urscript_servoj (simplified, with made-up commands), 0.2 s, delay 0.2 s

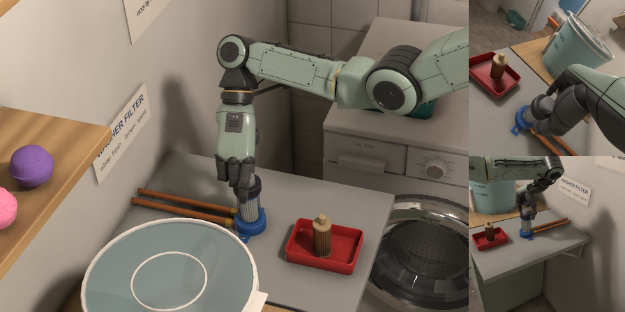R joints 11 46 44 35 -103 -109, 681 -13 126, 0 1 -100, -20 98 1, 45, tips 19 12 149, 20 100 150, 8 53 89, -13 49 79. Torso joints 837. Base. Camera 191 1058 1198, 33 -69 -65, -93 -37 -8
servoj([0.2000, 0.7979, 0.7636, 0.6111, -1.8030, -1.9043])
rq_move(156)
set_thumb([0.019, 0.012, 0.149])
set_index([0.020, 0.100, 0.150])
set_middle([0.008, 0.053, 0.089])
set_ring([-0.013, 0.049, 0.079])
set_torso([0.837])
set_base([0.000, 0.000, 0.0000])

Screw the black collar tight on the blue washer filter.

servoj([0.2021, 0.7813, 0.7956, 0.6143, -1.7972, -1.8698])
rq_move(172)
set_thumb([0.019, 0.018, 0.149])
set_index([0.020, 0.094, 0.150])
set_middle([0.008, 0.053, 0.090])
